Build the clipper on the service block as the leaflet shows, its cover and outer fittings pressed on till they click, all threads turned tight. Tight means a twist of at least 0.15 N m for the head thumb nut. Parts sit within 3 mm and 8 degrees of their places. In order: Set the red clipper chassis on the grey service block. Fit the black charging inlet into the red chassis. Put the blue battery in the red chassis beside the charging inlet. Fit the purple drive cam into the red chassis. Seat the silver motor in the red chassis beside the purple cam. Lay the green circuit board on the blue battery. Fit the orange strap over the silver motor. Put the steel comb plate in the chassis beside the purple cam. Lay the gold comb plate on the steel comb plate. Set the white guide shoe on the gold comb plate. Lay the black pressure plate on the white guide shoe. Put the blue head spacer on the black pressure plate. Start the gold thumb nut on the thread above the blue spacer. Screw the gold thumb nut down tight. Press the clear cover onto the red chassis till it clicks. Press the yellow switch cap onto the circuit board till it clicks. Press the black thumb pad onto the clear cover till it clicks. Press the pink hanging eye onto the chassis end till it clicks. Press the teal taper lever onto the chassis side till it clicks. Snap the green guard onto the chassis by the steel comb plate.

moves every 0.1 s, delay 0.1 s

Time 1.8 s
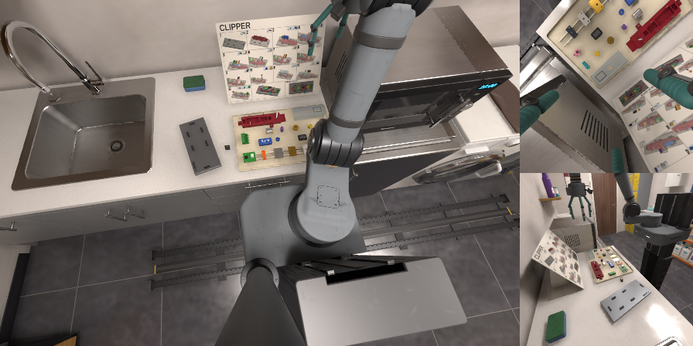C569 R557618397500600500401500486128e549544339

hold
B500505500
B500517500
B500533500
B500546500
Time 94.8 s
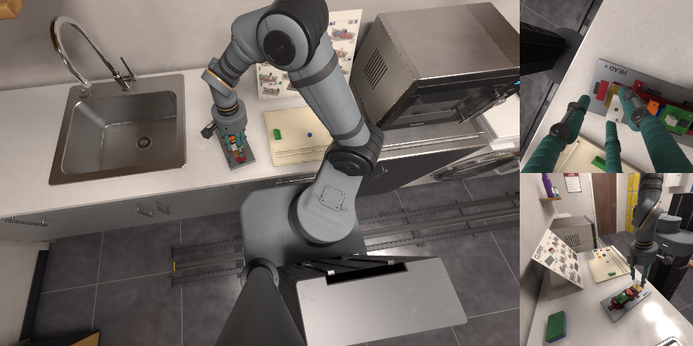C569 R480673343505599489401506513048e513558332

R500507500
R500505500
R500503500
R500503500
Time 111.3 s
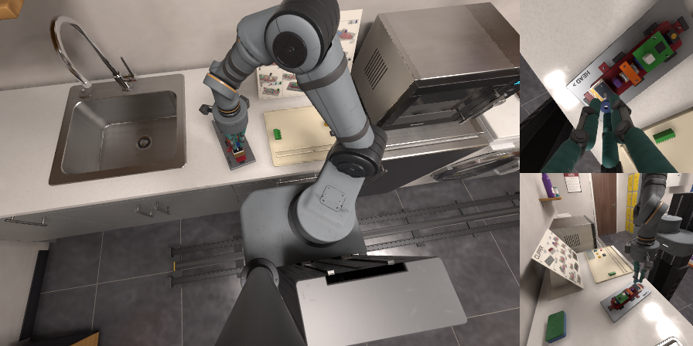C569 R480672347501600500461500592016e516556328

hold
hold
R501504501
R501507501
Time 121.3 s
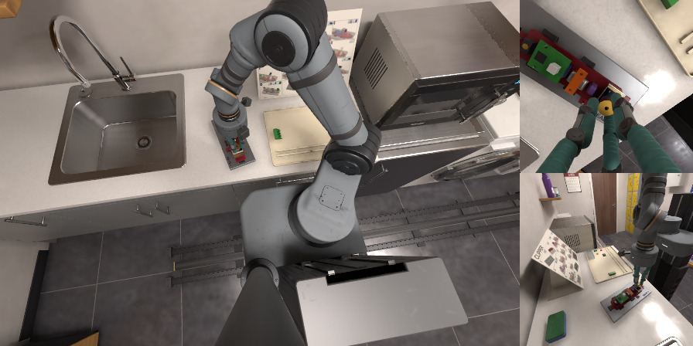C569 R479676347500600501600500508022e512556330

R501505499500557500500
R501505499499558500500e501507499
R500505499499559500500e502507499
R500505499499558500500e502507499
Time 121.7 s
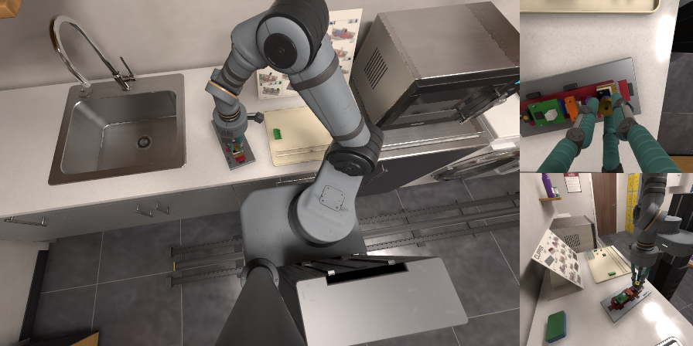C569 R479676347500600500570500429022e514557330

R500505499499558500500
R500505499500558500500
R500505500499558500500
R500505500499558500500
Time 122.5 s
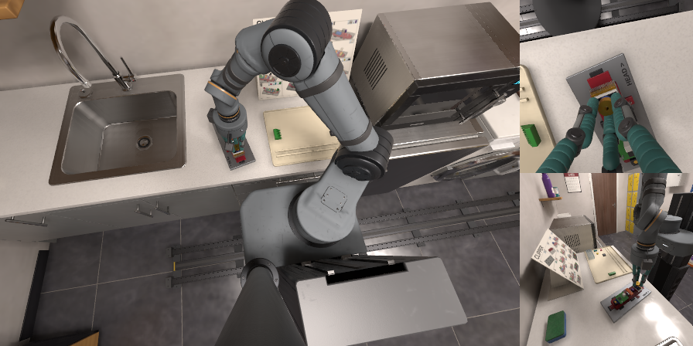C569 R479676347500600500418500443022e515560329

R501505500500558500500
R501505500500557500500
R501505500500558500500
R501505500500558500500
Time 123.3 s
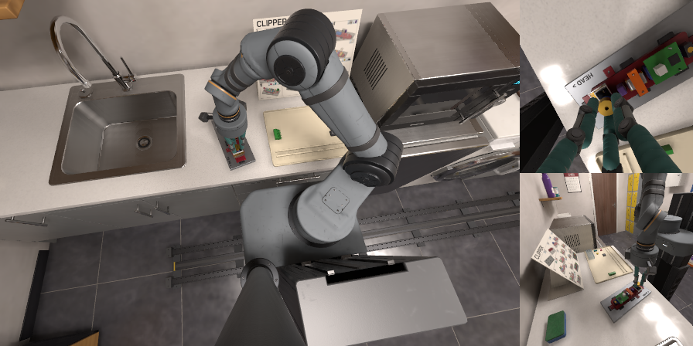C569 R479676347500600500458500591022e517563327

R501505500500534500500
hold
hold
hold
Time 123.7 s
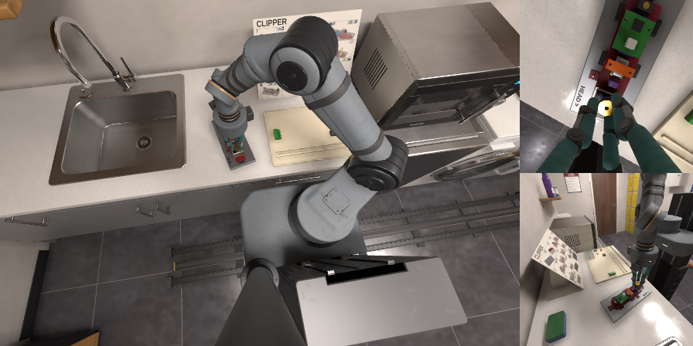C569 R479676347500600500508500600022e518565326

R501505499500501499510
hold
hold
R501502500
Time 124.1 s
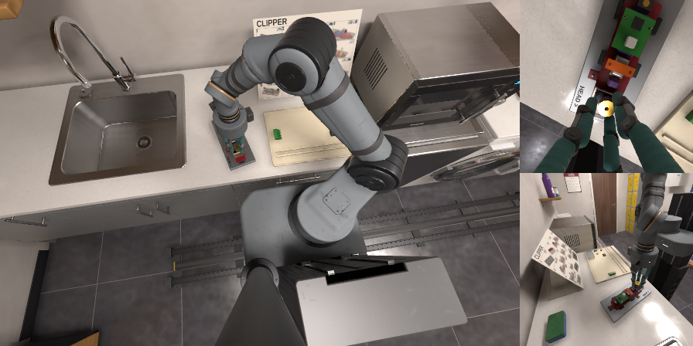C569 R479678346501600500509500600030e518565326

hold
hold
R499500500500487501500
R499500500500464501500
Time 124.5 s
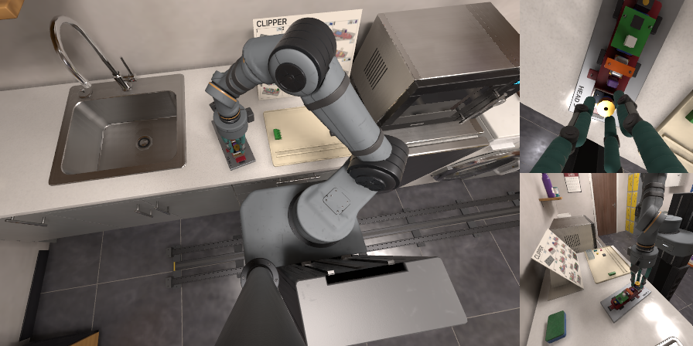C569 R479678346500600500506500600032e518565326

R500500500500448500500
R500500501500443500500
R500500501500443500500
R500500500500443500500
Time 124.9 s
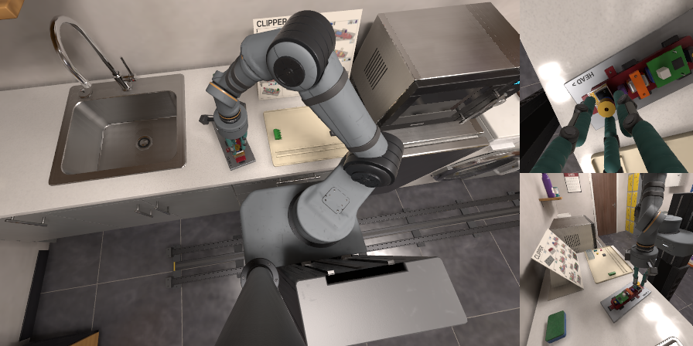C569 R479678347500600500435500576032e517563327

R500500499500443500500
R500500500500444500500e499498501
R500501500500443500500
R500500500500443500500
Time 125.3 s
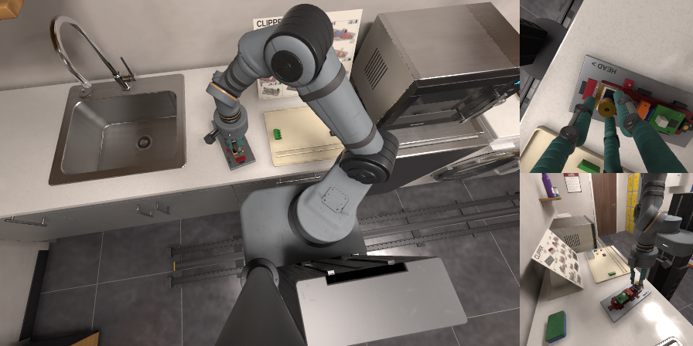C569 R479678347500600500400500498032e516562328

R500500500500444500500
R500500500500443500500
R500500500500443500500
R500500500500443500500
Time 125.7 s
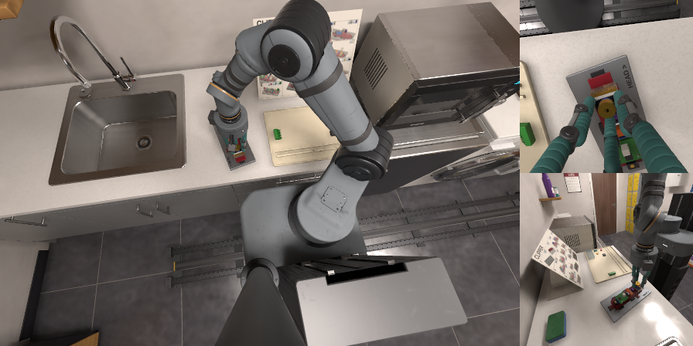C569 R479678346500600500437500423032e515560329

R500501500500442499500e498500500
R500500500500443500500
R500500500500443500500
R500500500500443500500
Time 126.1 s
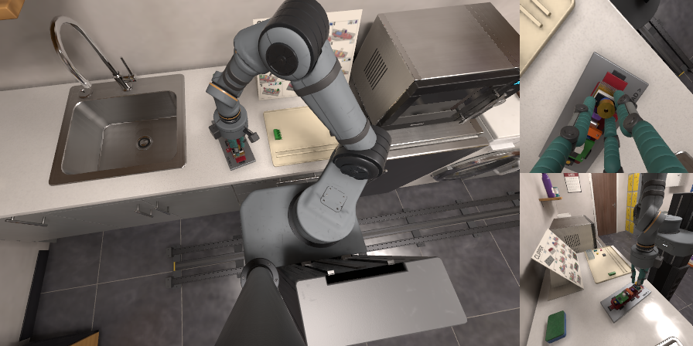C569 R479678347500600500519500402032e514560329

R500500500500444500500
R500500500500444500500
R500500500500443500500
R500500500500443500500
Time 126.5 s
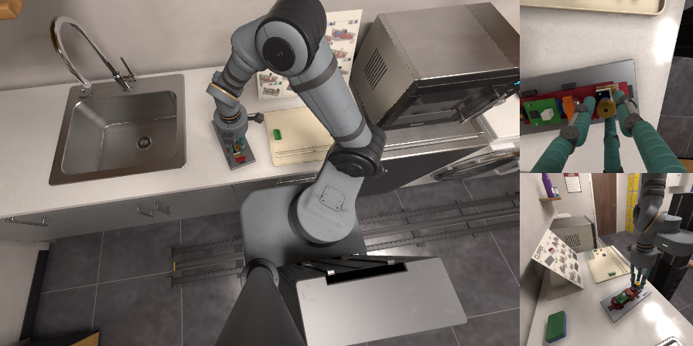C569 R479678346500600500587500451032e513558330

R500500500500443500500
R500500500501443500500e499500498
R500500501501457500484
R501500500500479500500
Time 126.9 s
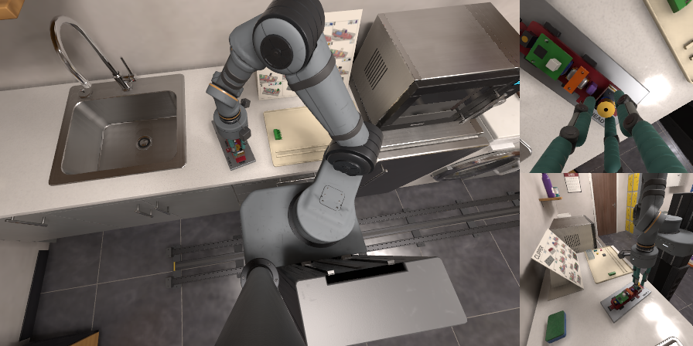C569 R479678346500600500594500533032e512558330

R500500500
hold
hold
hold
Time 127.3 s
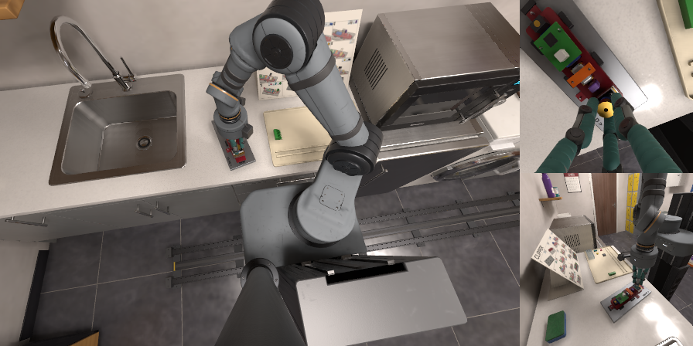C569 R479678347500600500590500543023e512558330

hold
R500500500500500500492
R500500500500513500500
R500500500500537500500
R500500500500552500500
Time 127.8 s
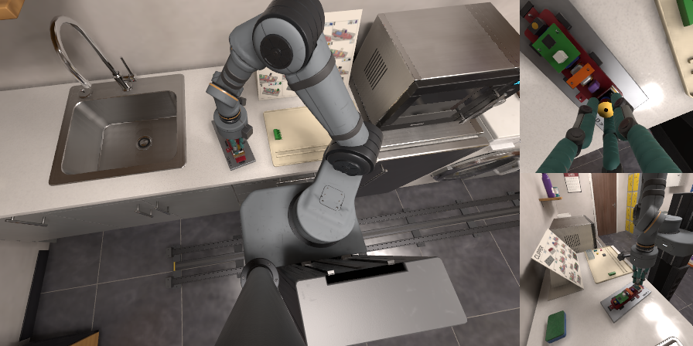C569 R479678347500600500593500536022e512558331

R500500500500556500500
R500500500500557500500
R500500500500557500500e504505497
R500500500500557500500
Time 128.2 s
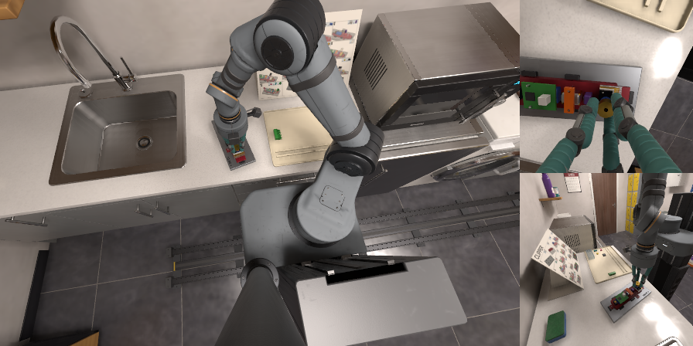C569 R479678347500600500589500455022e512558330

R501500500500557500500
R500500500500557500500
R500500500500557500500
R500500500500557500500
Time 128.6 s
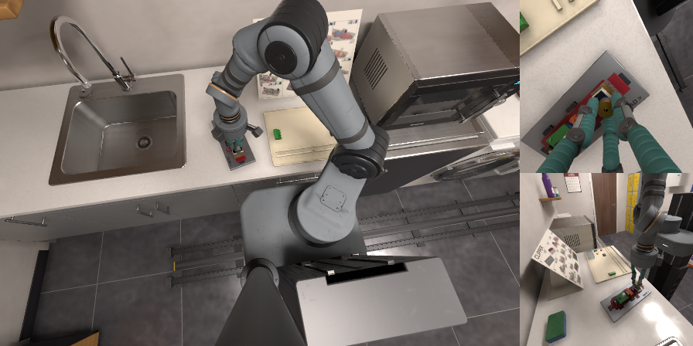C569 R479678347500600500523500403022e514559329

R500500500500557500500
R501500500500557500500
R501500500500557500500e505505497
R501500499500557500500
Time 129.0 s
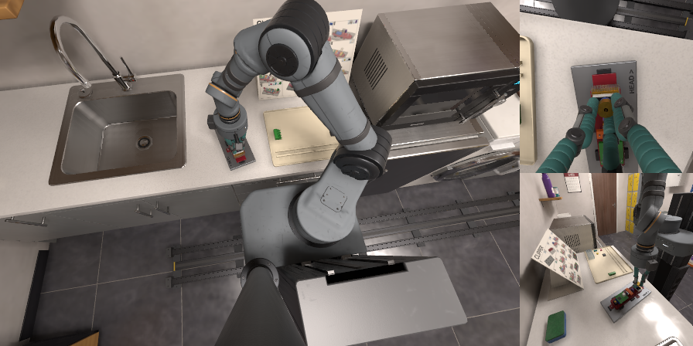C569 R479678347500600500440500420022e514560329

R501500499500556500500
R500500499500557500500
R500500499500557500500
R500500499500557500500
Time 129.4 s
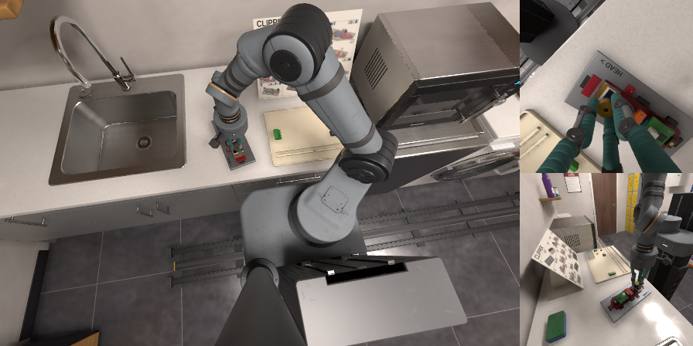C569 R479678347500600500400500494022e516562328

R500500499500557500500
R500500499500557500500
R500500499500557500500e504506496
R500500499500557500500
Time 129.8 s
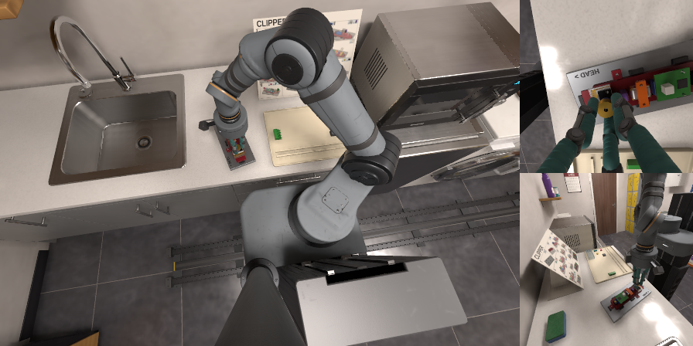C569 R479678347500600500431500573022e517563327

R500500499500556500500
R500500499500544500500
R500500499500521500500
R500500499500505500500
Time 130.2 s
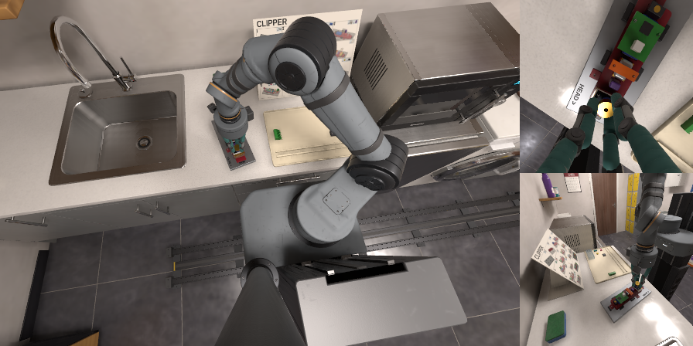C569 R479678347500600500504500600022e518565326

hold
hold
R500500499500500500510
hold
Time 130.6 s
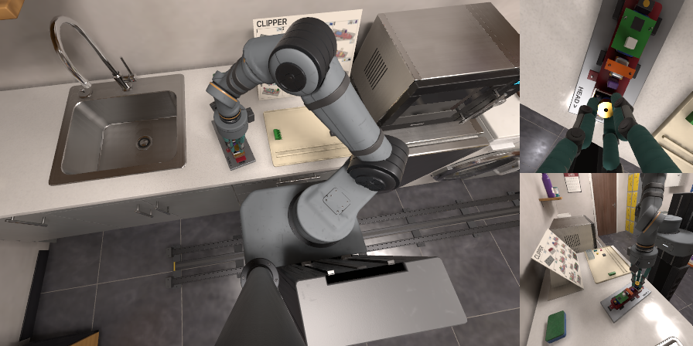C569 R479678347500600500509500600022e518565326

hold
hold
hold
hold
R500500500500487500500
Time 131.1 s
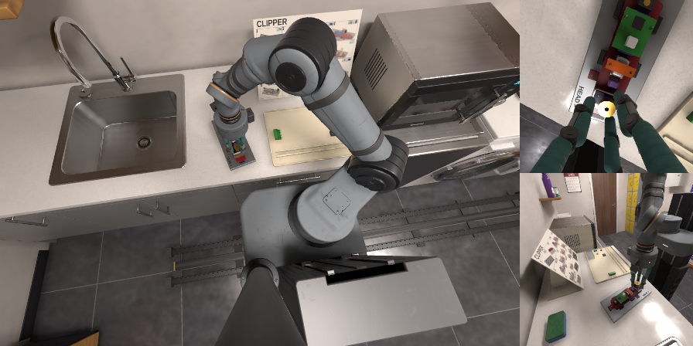C569 R479678346500600500509500600033e518565326

R500500500500463500500
R500500500500448500500
R500500500500444500500
R500500500500443500500
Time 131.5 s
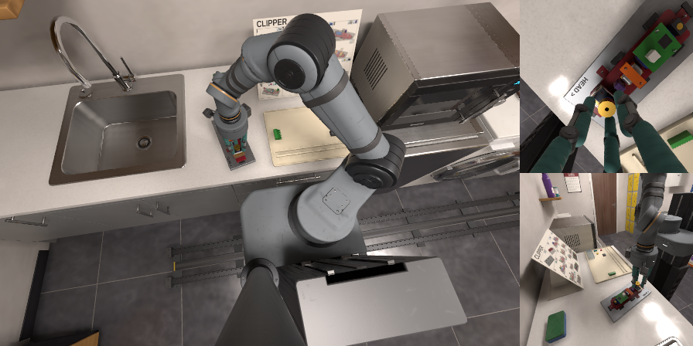C569 R479678346500600500462500593033e517564327

R500500500500443500500
R500500500500443500500e499499501
R499500501500444500500
R500500500500444500500
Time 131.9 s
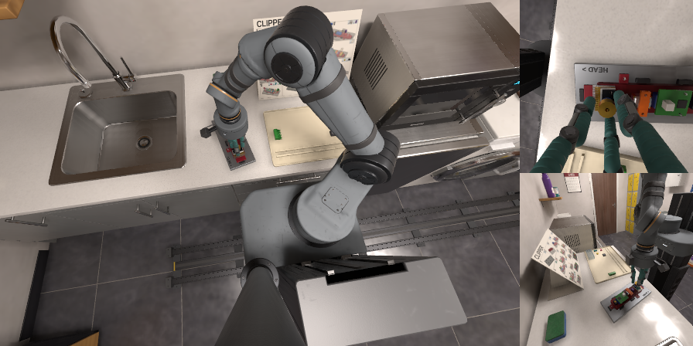C569 R479678346500600500405500530033e516562327

R500500500500443500500
R500500500500443500500
R500500500500443500500
R500500500500443499500
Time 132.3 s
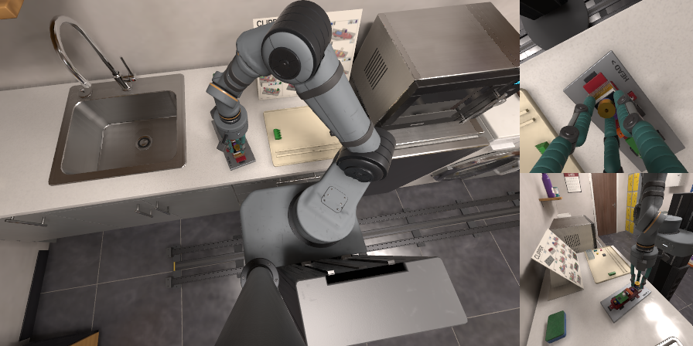C569 R479678347500600500415500447033e515561329

R500500500500444499500
R500500500500443500500e500499500
R500500500500443500500
R501500500500443500500
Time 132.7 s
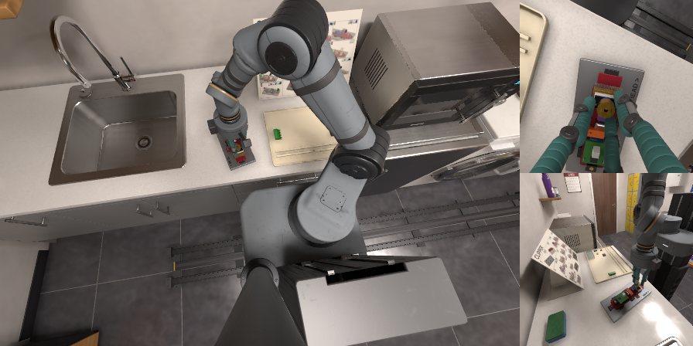C569 R479678346500600500486500401033e514560329

R500500500500443500500
R499500500500443500500
R499500500500443500500
R501500500500444499500
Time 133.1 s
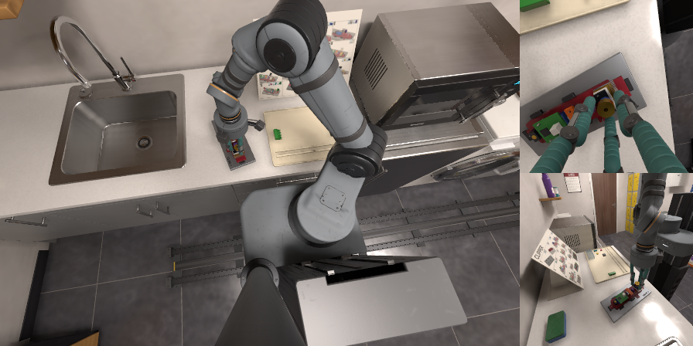C569 R479678346500600500567500426033e513559330

R500500500500443499500
R500500500500443500500e500500499
R500500500500443500500
R501500500500456500484
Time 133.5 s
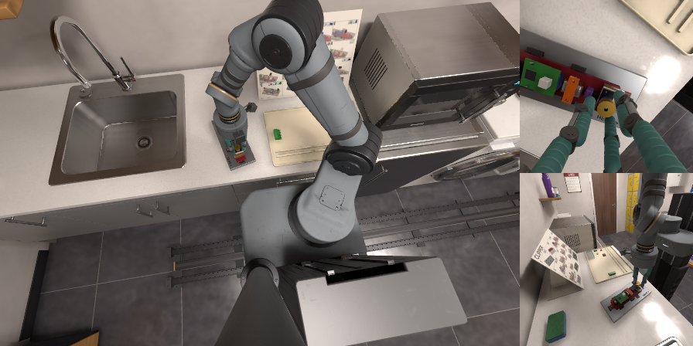C569 R479678346500600500600500504033e512558330

R500500500500479500500
hold
hold
hold
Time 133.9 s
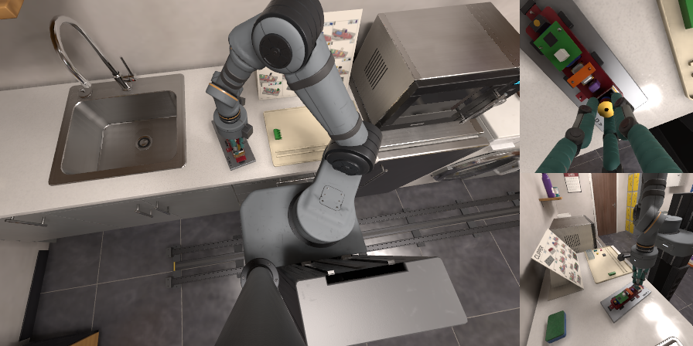C569 R479678347500600500590500543023e512557331

hold
hold
R500500500500500500492
R500500500500513500500
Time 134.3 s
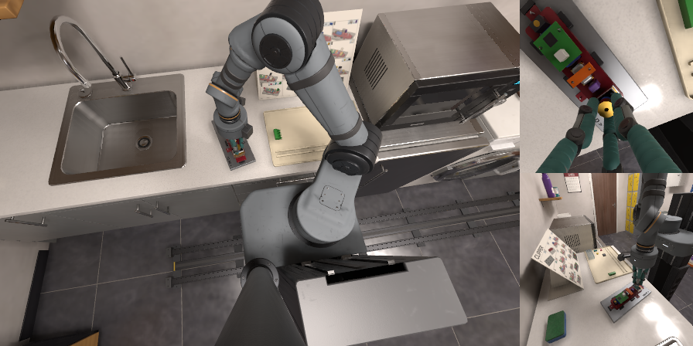C569 R479678347500600500590500543022e512558331

R500500500500537500500
R500500500500552500500
R500500500500556500500
R500500499500557500500e504503497
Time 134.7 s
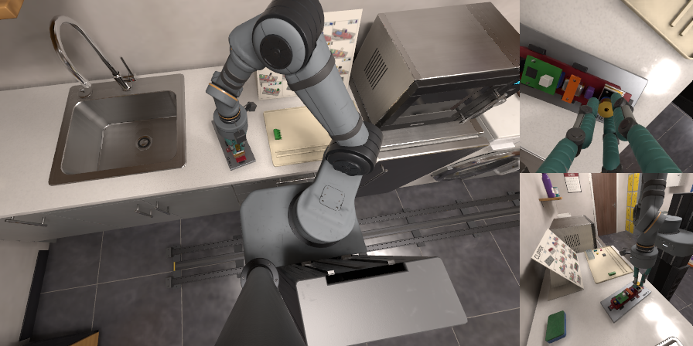C569 R479678347500600500599500486022e512558330

R500500499500557500500
R500500499500557500500
R500500499500557500500
R500500499500557500500
